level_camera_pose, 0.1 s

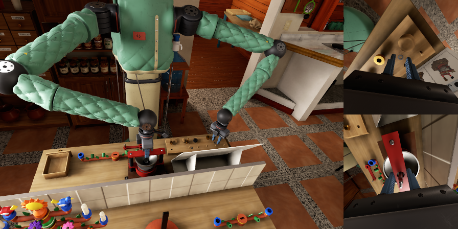R -56 763 605, 0 100 0, 20 0 -98, 32. L 367 930 860, 0 100 0, 66 0 -75, 28. Base. Camera 975, 6 65 76, 100 -9 0
R486691401500600500520500402032 L592732465500600500566500425028 B500500500

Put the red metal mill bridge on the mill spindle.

R486692401500600500520500402021
